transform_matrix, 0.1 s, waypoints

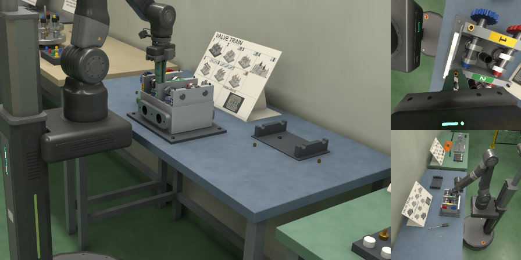R 336 -23 185, 0 0 -100, 94 34 0, 9. Base. Camera -646 -1530 695, 57 74 -36, 81 -59 5
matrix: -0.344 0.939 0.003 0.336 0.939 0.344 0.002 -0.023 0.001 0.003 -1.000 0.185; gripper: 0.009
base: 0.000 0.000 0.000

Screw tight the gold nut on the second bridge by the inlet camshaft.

matrix: 0.361 0.933 0.003 0.336 0.933 -0.361 -0.001 -0.022 0.000 0.003 -1.000 0.185; gripper: 0.006
